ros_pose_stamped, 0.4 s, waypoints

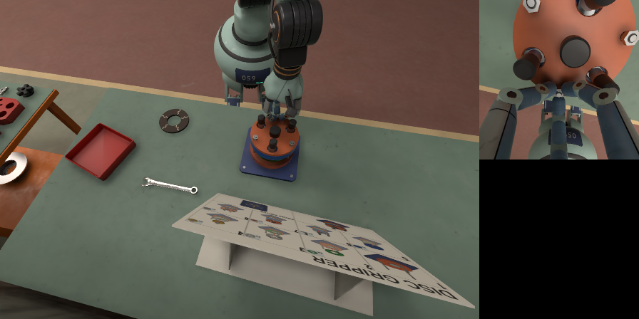R 399 53 122, 0 0 -100, -44 -90 0, 9, tips 0 -12 146, 10 6 146, -12 6 146. Base. Camera 806 -47 614, -48 -2 -88, 1 100 -2
pose: {position: {x: 0.3988, y: 0.0525, z: 0.1215}, orientation: {x: -0.975, y: 0.224, z: 0.002, w: 0.001}}
gripper: {position: 0.0092}
thumb: {thumb_x: 0.0000, thumb_y: -0.0125, thumb_z: 0.1457}
index: {index_x: 0.0102, index_y: 0.0062, index_z: 0.1458}
middle: {middle_x: -0.0118, middle_y: 0.0061, middle_z: 0.1460}
base: {forward: 0.0000, left: 0.0000, turn_left: 0.000}

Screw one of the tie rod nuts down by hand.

pose: {position: {x: 0.3987, y: 0.0524, z: 0.1218}, orientation: {x: -0.827, y: 0.562, z: 0.001, w: -0.002}}
gripper: {position: 0.0000}
thumb: {thumb_x: 0.0000, thumb_y: -0.0103, thumb_z: 0.1450}
index: {index_x: 0.0084, index_y: 0.0047, index_z: 0.1454}
middle: {middle_x: -0.0095, middle_y: 0.0047, middle_z: 0.1452}
base: {forward: 0.0001, left: -0.0001, turn_left: 0.000}
